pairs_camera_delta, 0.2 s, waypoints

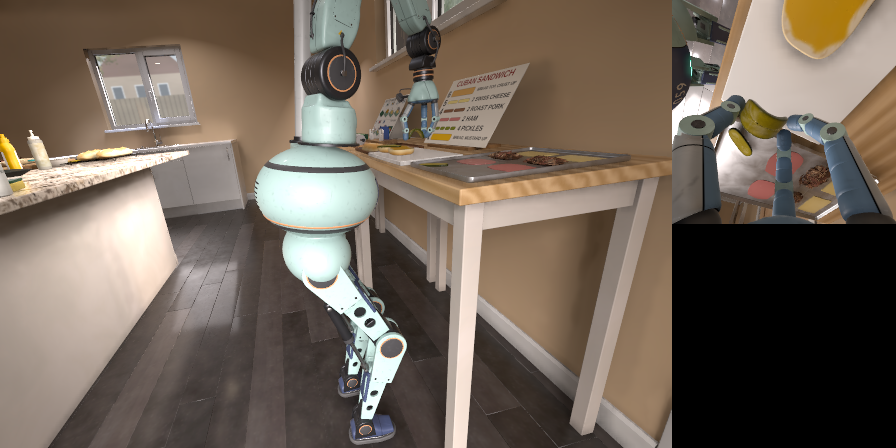R 276 -287 950, 9 95 31, 98 -14 14, 39, tips 0 -58 150, 10 6 146, -11 6 147. Base. Camera 1028, -9 -94 -32

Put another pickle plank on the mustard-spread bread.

position x=-10 y=-17 z=+54 rotation rx=+2.2 ry=+14.5 rz=+5.1 grip=-1 thumb thumb_x=+0 thumb_y=+0 thumb_z=+0 index index_x=+0 index_y=-2 index_z=+0 middle middle_x=+0 middle_y=-1 middle_z=+0 | base forward=+0 left=+0 turn_left=+0.0
